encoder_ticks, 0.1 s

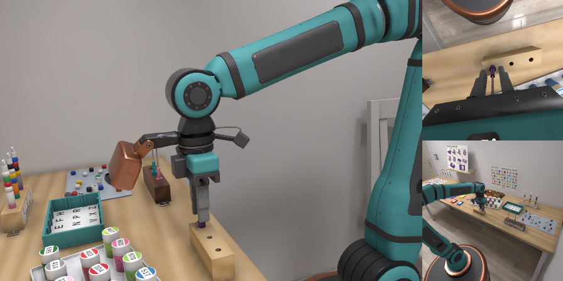R joints 23 -17 124 0 73 -4, 436 -157 78, 0 0 -100, 32 95 0, 26. Base. Camera 796 363 379, -58 -77 -25, -79 62 -6
2306,1854,3463,2048,2875,2001,26,0,0,2048

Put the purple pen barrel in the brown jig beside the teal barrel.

2306,1851,3465,2048,2871,2001,0,0,0,2048
